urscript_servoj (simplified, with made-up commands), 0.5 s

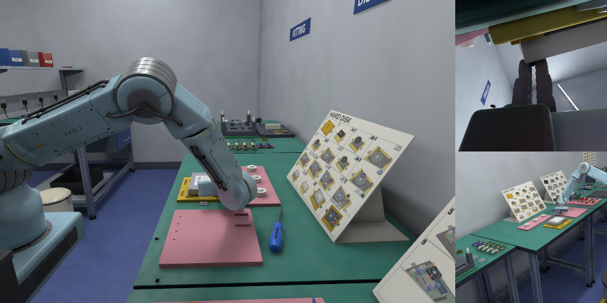R joints 102 61 26 96 37 71 16, 289 -493 870, 92 24 -32, -25 97 1, 5. Torso joints 505. Base. Camera -508 -496 1219, 96 -3 -29, -3 -100 0
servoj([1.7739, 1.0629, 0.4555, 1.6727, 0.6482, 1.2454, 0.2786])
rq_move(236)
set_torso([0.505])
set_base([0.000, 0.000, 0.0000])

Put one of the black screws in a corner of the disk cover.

servoj([1.7687, 1.0610, 0.4542, 1.6785, 0.6552, 1.2363, 0.2778])
rq_move(255)
set_base([0.000, 0.000, -0.0001])
